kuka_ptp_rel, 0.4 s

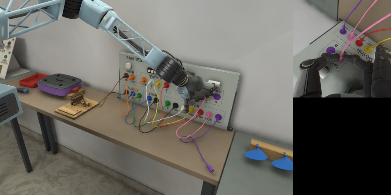R joints -2 77 -59 100 -32 -42 -58, 746 -557 164, 60 -51 -62, 6 79 -61, 7, tips 0 -18 159, 30 107 171, 0 11 162, -30 94 177. Torso joints 645. Camera -172 -590 601, 84 29 -45, 34 -94 2

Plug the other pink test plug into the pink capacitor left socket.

PTP_REL {A1 1.25, A2 -0.48, A3 0.45, A4 -0.87, A5 -4.23, A6 0.36, A7 0.72}
GRIP(19.5)
SET_thumb({thumb_x 0.0, thumb_y -3.3, thumb_z -1.1})
SET_index({index_x 0.0, index_y 11.6, index_z -9.1})
SET_middle({middle_x 0.0, middle_y 8.0, middle_z -0.9})
SET_ring({ring_x 0.0, ring_y 19.4, ring_z -10.5})
